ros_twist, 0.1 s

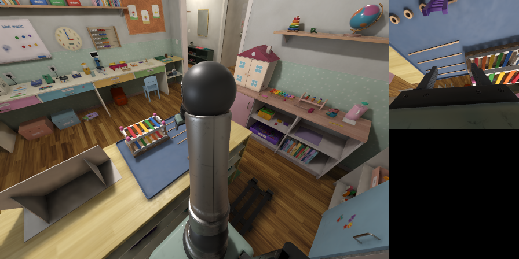R 488 -261 222, 42 -9 -90, 21 98 0, 74. Base. Camera -6 94 733, 55 -50 -67, -67 -74 0

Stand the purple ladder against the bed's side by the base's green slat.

twist: {linear: {x: -0.223, y: -0.021, z: -0.040}, angular: {x: 0.02, y: 0.06, z: -0.16}}
gripper: {position: 0.074}
cmd_vel: {linear: {x: 0.000, y: 0.000}, angular: {z: 0.00}}
